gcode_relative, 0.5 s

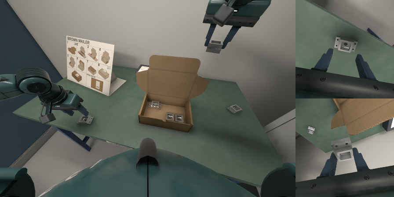R 465 -222 343, 42 -22 -88, 47 89 1, 39. L 375 316 79, 18 0 -98, 2 100 1, 58. Base. Head 0 46. Camera 110 0 446, 70 0 -72, 0 -100 0

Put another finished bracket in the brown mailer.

T1 G91 G1 X-37.3 Y75.2 Z-78.5 A0.1 B-0.1 C7.1 S29.9
